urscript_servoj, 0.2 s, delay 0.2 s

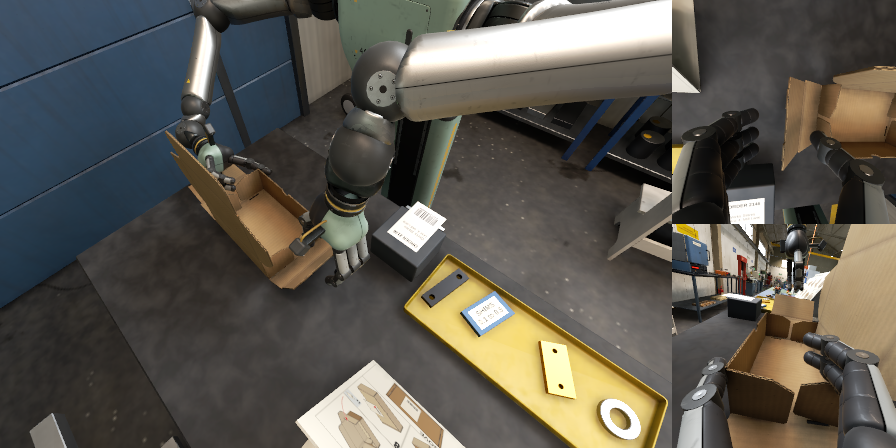R joints 72 62 -106 96 7 53 139, 516 -124 86, 2 100 -8, 97 0 25, 90, tips 0 -77 144, 23 30 147, 0 31 147, -23 52 146. L joints 128 46 -120 112 -65 16 -116, 549 212 162, 21 -15 -97, -4 -99 15, 59, tips 0 40 145, 23 -37 147, 0 -37 147, -23 -37 147. Torso joints 712. Base. Camera 707 421 632, -38 -42 -82, -69 72 -5
servoj([1.2622, 1.0806, -1.8454, 1.6820, 0.1138, 0.9242, 2.4270]) # right
rq_move(73) # right
set_thumb([0.000, -0.077, 0.144]) # right
set_index([0.023, 0.030, 0.147]) # right
set_middle([0.000, 0.031, 0.147]) # right
set_ring([-0.023, 0.052, 0.146]) # right
servoj([2.2268, 0.8036, -2.0996, 1.9463, -1.1315, 0.2755, -2.0217]) # left
rq_move(136) # left
set_thumb([0.000, 0.040, 0.145]) # left
set_index([0.023, -0.037, 0.147]) # left
set_middle([0.000, -0.037, 0.147]) # left
set_ring([-0.023, -0.037, 0.147]) # left
set_torso([0.712])
set_base([0.000, 0.000, 0.0000])

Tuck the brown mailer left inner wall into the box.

servoj([1.2427, 1.0693, -1.8419, 1.6645, 0.1111, 0.9310, 2.4636]) # right
rq_move(78) # right
set_thumb([0.000, -0.074, 0.146]) # right
set_index([0.023, 0.031, 0.147]) # right
set_ring([-0.023, 0.040, 0.146]) # right
servoj([2.1405, 0.9789, -2.1706, 1.9197, -0.9843, 0.1283, -2.1977]) # left
set_thumb([0.000, 0.039, 0.145]) # left
set_index([0.023, -0.038, 0.147]) # left
set_middle([0.000, -0.038, 0.147]) # left
set_ring([-0.023, -0.038, 0.147]) # left
set_base([0.000, 0.000, 0.0003])
